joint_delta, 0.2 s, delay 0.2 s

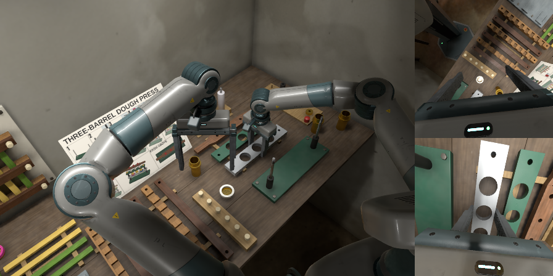R joints 101 10 -112 74 -74 74 -55, 687 -17 23, 0 0 -100, 90 43 0, 58. L joints 128 43 -99 107 -50 107 -133, 465 243 311, -19 6 -98, 32 95 0, 128. Torso joints 583. Base. Camera -39 345 997, 65 -14 -75, -28 -96 -6

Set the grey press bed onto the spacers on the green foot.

R554534521560524535522490 L501500500502501500502500 B500500500
